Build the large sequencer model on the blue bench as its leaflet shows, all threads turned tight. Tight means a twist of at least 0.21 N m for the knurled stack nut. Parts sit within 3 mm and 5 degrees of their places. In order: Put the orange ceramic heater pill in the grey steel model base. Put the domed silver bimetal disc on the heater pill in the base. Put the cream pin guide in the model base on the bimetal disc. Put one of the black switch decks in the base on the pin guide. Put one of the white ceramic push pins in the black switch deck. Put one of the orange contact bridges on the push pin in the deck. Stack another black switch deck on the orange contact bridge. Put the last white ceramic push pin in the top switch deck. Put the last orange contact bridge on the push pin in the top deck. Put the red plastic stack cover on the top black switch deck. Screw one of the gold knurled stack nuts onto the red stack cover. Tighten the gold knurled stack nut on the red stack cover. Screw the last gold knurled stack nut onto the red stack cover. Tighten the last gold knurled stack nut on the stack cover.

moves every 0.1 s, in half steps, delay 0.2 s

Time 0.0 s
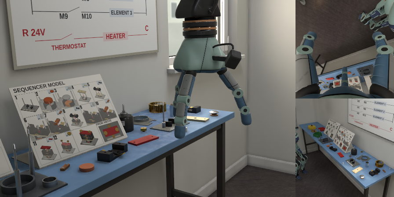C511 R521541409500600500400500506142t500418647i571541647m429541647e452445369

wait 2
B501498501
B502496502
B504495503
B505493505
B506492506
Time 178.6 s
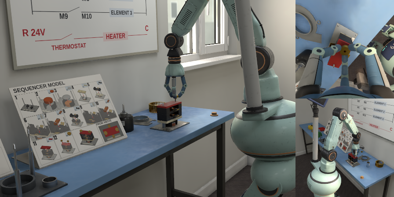C511 R527576660500600500576500435022t500482646i517509646m484510646e579447635

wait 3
R499502501
hold
hold
R499502499
R500502497
hold
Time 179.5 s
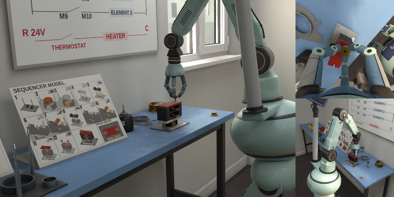C511 R527576660500600500576500435022t500482646i517509646m484510646e579447635

R501500499
R503500500
hold
R500500503
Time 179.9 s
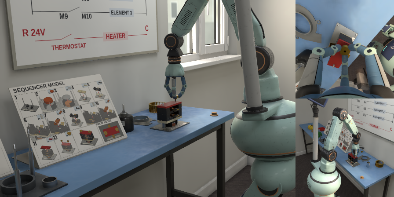C511 R527576660500600500576500435022t500482646i517509646m483510646e579447635

R502500504
R500502503
R500502500
R500506500
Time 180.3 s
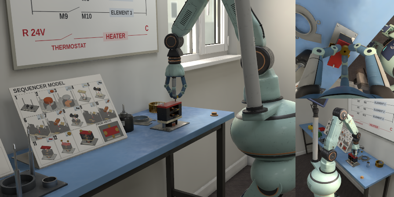C511 R527576660500600500576500435022t500482646i516510646m483510646e579447635

R500510500
R500512500
R500512500
hold
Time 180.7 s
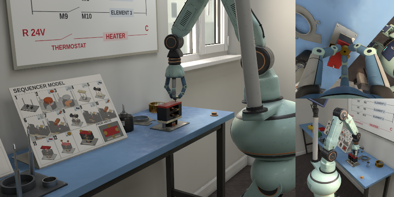C511 R527578660500600500576500435022t500482646i516510646m483510646e577448636

R500498500
hold
hold
R501500501
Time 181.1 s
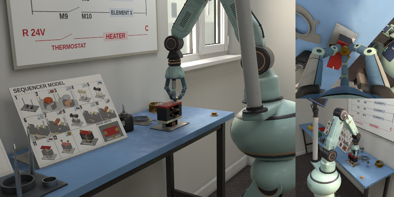C511 R527578660500600500576500435022t500482646i516510646m483510646e577448636

Rt500508496m511496496
hold
R501500501500502500500t500509496i489493495m513495495
R501500501500514500500t500511495i486491493m516493493
R501500501501534499500t500512495i485491492m516492492
R501500501501568499500i485491492
R501500501500598500500
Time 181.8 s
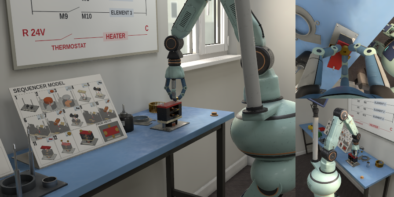C511 R527578660500600500570500429021t500482645i516509646m483510646e577448636

R501500501500612500500
R501502501500616500500
R500502500500618500500
R500500500500618500500
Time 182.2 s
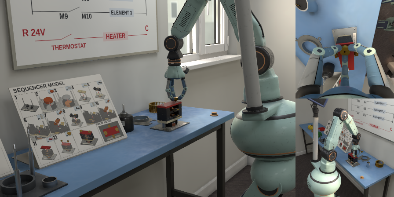C511 R527578660500600500505500400021t500482646i516509646m483510646e577448636

R500500500500616500500
R500502500500614500500
R500502500500616500500
R500500500500618500500
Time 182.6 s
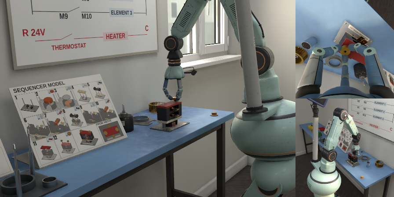C511 R527578660500600500427500432021t500482646i517509646m484510646e577448636

R500500500500618500500
R500502500500614500500i483493492m514491493
R499502501499618501500
R499500501499616501500
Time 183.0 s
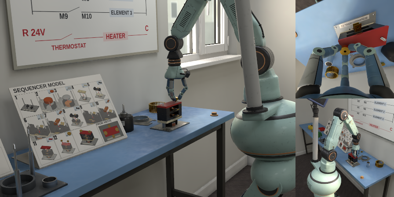C511 R527578660501600500401501513021t500482646i517509646m484510646e577448636

R499500501500614500500
R499502501500618500500
R499502501500616500500
R499502501500618500500
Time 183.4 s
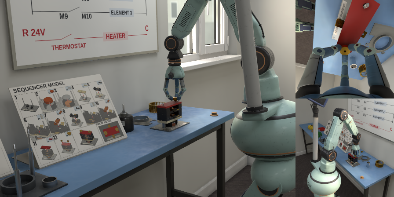C511 R528578660500600499446501584021t500482646i517509646m484509646e577448636

R499502501501616501500
R499502501501618501500
R500502503500618500500
R500502503500616500500
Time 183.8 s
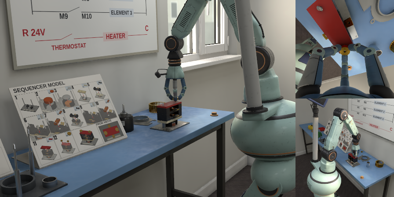C511 R527578660500600500531500595021t500482646i517509646m484509646e577448636

R500502503500616500500
R500502503500618500500
R500502503500614500500
R500502503500610500500
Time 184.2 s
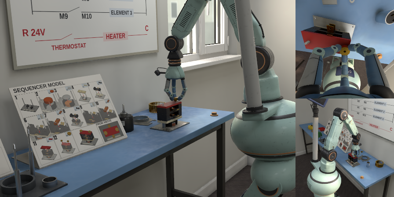C511 R527578660500600500593500537021t500482646i516509646m483509646e577448636

R500502503500572500500
R500502503500528500500
hold
hold
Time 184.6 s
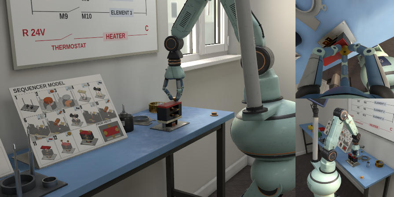C511 R527578660500600500596500473021t500482646i516509646m483509646e577448636

R500500500500500500500
hold
hold
Rt500512494i485491492m516493492
R500500500
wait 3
R501502501500494500500t500509496i488494494m512494495
R500502503500486500500t500503498i496498498m504498498
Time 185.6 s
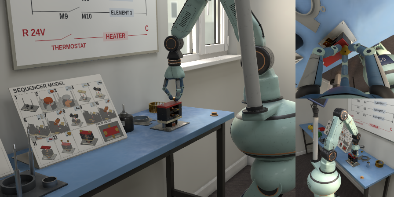C511 R527578660500600500596500472021t500482646i516509646m483510646e577448636

R500502503500474500500t500499500i501500500m499501500
R501502501500460500500t500497500i503501500m498502500
R501502501500428500500t500496500i504501500m498502500
R500500500501400501500
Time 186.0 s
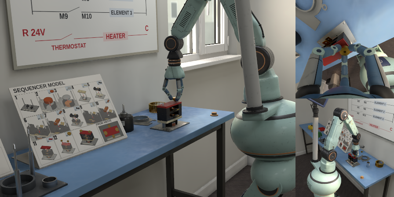C511 R527579660500600500600500492025t500480646i517511646m481510647e577448636

R500500500501384501500
R500500500500382500500t500499500i502501500m499501500
R500500500501384499500t500499501m499501500
R500500500500382500500t500499501
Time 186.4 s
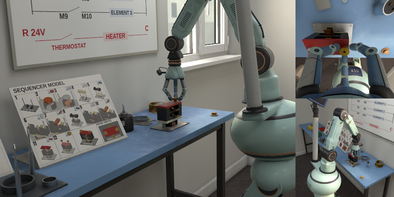C511 R527579660499600500582500558030t500477646i520511646m480512647e577448636

R500500500500382500500
R500500500500384500500t500499500
R500500500500382500500
R500500500500382500500
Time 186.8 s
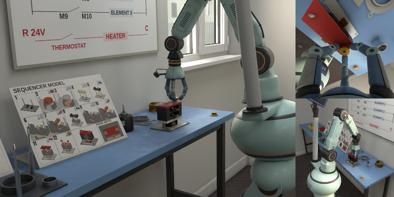C511 R527579660500600500507500600033t500476647i521512646m479512647e577448636

R500500500500382500500
R500500500500386500500
R499500501500384500500
R499500501501382499500
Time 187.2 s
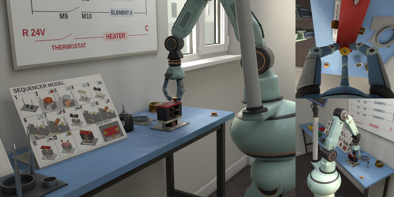C511 R527579660499600500427500569033t500475647i521512646m479512647e577448636

R500500500501382499500
R500500500500384500500
R500500500500384500500
R500500500500384500500
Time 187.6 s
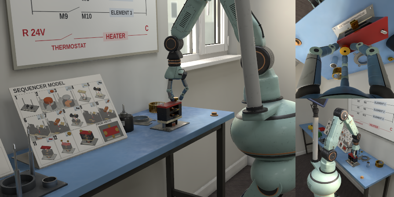C511 R527579660500600500401500487033t500475647i521512646m479512647e577448636

R500500500500384500500
R500500500500382500500
R500500500501384499500
R500500500501384499500
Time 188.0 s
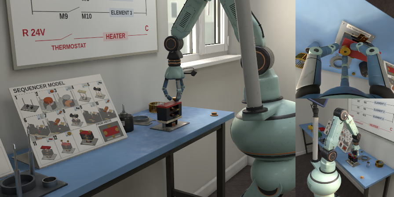C511 R527579660500600500457500410033t500475647i521512646m479512647e577448636

R500500500500380500500
R501500499500384500500
R501500499500386500500
R500500500500390500500
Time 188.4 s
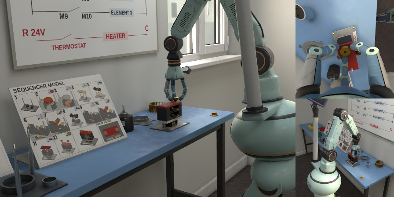C511 R527579660501600500532500405033t500475647i521512646m479512647e577448636

R499500501500430500500
hold
hold
hold
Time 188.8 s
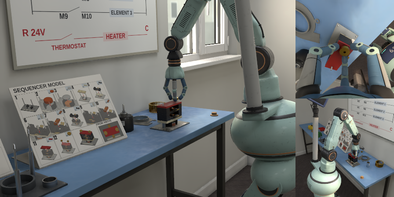C511 R527579660501600500582500443033t500475647i521512646m479512647e577448636

Rt500505500i496498500m504497500
R500500500500502500500
R500500500500504500500t500505500m505497500
R500500500500506500500t500505500i496498500m501500500
R500500500500514500500t500505500i496498500
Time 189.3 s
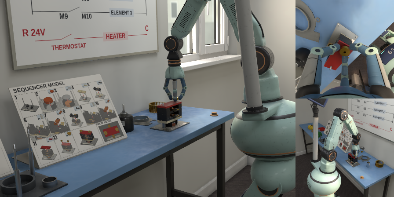C511 R527579660500600500581500441025t500480647i518510646m482511647e577448636

R500500500500530500500t500501500i499500500m502499499
R500500500500564500500t500505497i494497497m508494496
R501502499500598500500t500508496i490495495m513491494
R500500500500616500500t500510495i487494493m514490493
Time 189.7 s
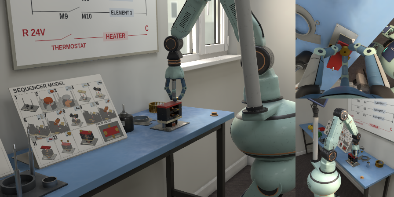C511 R527579660500600500569500428024t500481647i517510647m482512647e577448636

R500500500500618500500t500511495i486494493m514490492
R500500500501618501500t500512494i484494492m516489491
R500500500500620500500t500512494i483493492
R499500501500620500500m516488491
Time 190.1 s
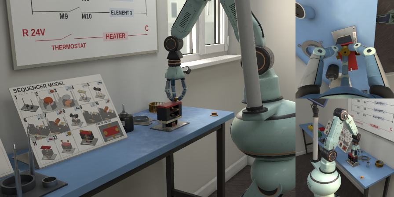C511 R528579660501600500492500400021t500483646i517508646m484511646e577448636

R499500501500620500500i483494492
R499500501500618500500
R499500501500618500500
R499500501500620500500
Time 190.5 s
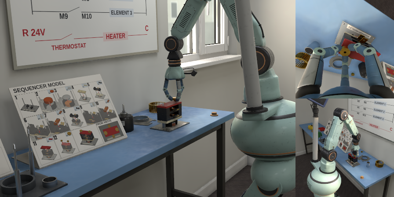C511 R528579660501600500417500444021t500483646i517508646m484511646e577448636

R497500503501618501500
R497500503501620501500
R499500504499618501500
R500500503499618501500i482495491m515488491
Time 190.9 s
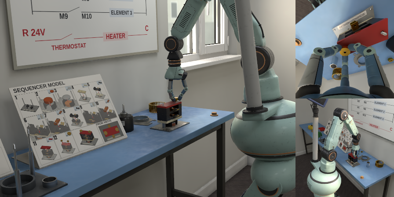C511 R527579660500600500405500530021t500482646i517508646m484510646e577448636

R500500503500618500500
R500500503500618500500
R500500503500618500500
R501500501500618500500i483496492
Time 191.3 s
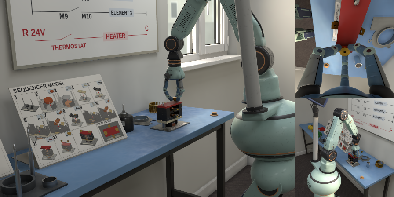C511 R527579660500600500464500593021t500482646i517508646m484509646e577448636

R501500501500618500500
R501500501500620500500
R501500501500616500500
R501500501500616500500
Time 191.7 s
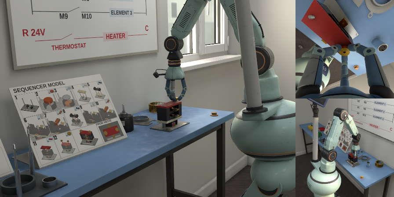C511 R527579660500600500550500586021t500482646i516508646m483509646e577448636

R501500501500620500500
R503500500500618500500
R501500499500610500500
R500500500500568500500
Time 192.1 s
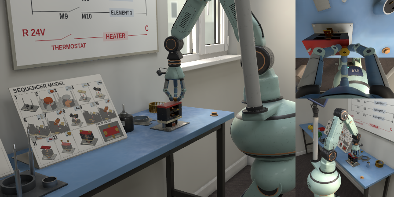C511 R527579660500600500599500515021t500482646i515509646m483509647e577448636

R500500500500526500500
hold
Rm517490491
Rt500510496i488496495m513493494
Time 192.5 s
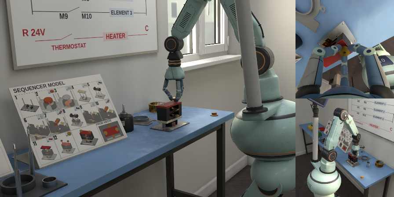C511 R527579660500600500596500474021t500482646i515509646m482509647e577448636

R500500500500494500500t500503498i496499498m505497498
R500500500500486500500t500499500i501500500m499500500
R501500499501476499500t500497500i503501500m498501500
R501500499501460499500t500496500i504502500m497502500
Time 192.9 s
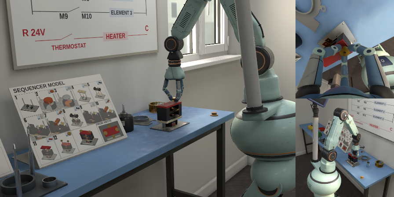C511 R527579660500600500598500479023t500481646i516510646m481509647e577448636

R500500500500430500500
R500500500500400500500t500498500
R500500500500386500500m499501500
R500500500500382500500t500499500i501501500
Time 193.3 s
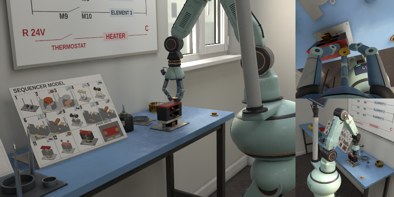C511 R527579660500600500596500529030t500477646i520511646m478511647e577448636

R500500500500384500500t500499500
R500500500500382500500m500501499
R500500500500382500500i501500501m500501500
R500500500500382500500
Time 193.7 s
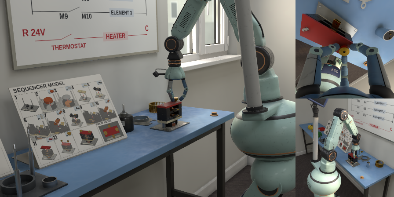C511 R527579660500600500539500592032t500476646i520512646m478512647e577448636

R500500500500384500500
R500500500499384499500
R500500500499384499500
R499500501500382500500
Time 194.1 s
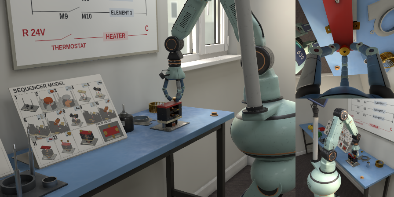C511 R527579660500600500454500589033t500476646i521512647m478512647e577448636

R499500501500382500500
R500500500500384500500
R500500500500382500500
R500500500500382500500
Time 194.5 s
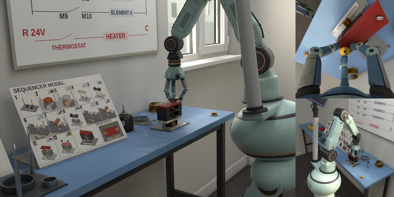C511 R527579660500600500402500521033t500476646i521512647m478512647e576448637

R500500500500384500500
R500500500500384500500
R500500500500384500500
R500500500500384500500
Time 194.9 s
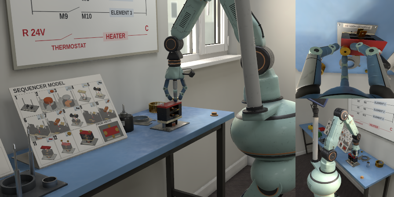C511 R527579660500600499422500437033t500476646i521512647m478512647e576448637

R500500500501382501500
R500500500501384501500
R500500500501386499500
R500500500501382499500
